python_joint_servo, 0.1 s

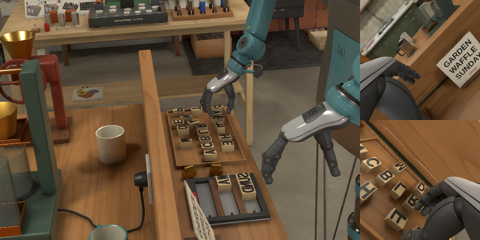R joints -8 93 -45 122 -4 -35 102, 300 -430 67, 0 0 -100, 99 -14 0, 40, tips 15 19 125, 21 75 126, 3 75 126. L joints 52 84 -43 126 74 -65 28, 416 341 312, 0 0 -100, -97 26 0, 96, tips 15 12 123, 21 -106 124, 4 -106 125. Torso joints 444. Base. Camera 834 1122 853, -23 -87 -44, -96 28 -5
right.servo_j([-0.136, 1.625, -0.794, 2.126, -0.071, -0.605, 1.777])
right.gripper.move(0.040)
right.move_thumb(0.015, 0.019, 0.125)
right.move_index(0.021, 0.075, 0.126)
right.move_middle(0.003, 0.075, 0.126)
left.servo_j([0.912, 1.461, -0.747, 2.193, 1.294, -1.129, 0.488])
left.gripper.move(0.096)
left.move_thumb(0.015, 0.012, 0.123)
left.move_index(0.021, -0.106, 0.124)
left.move_middle(0.004, -0.106, 0.125)
torso.move(0.444)
base.move(0.000, 0.000, 0.000)

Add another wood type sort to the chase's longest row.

right.servo_j([-0.123, 1.693, -0.879, 2.009, -0.258, -0.448, 1.993])
right.move_thumb(0.015, 0.020, 0.125)
right.move_index(0.021, 0.074, 0.126)
left.servo_j([0.912, 1.461, -0.747, 2.194, 1.294, -1.130, 0.488])
